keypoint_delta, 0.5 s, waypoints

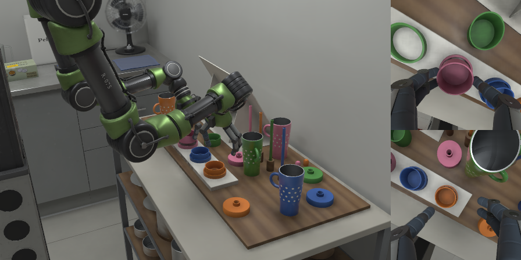R 58 654 1247, 9 98 15, 85 0 -52, 80, tips 0 -49 145, 12 48 147, -12 48 147. L -59 721 1489, 0 100 0, 75 0 -66, 58, tips 0 37 145, 12 -38 147, -12 -37 146. Base. Camera 1698, -2 43 90, 100 4 0

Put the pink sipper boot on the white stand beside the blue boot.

R500500500496500502504500498t500500500i500500500m500500500 L500520500489500510511500490t500489498i500510499m500510499
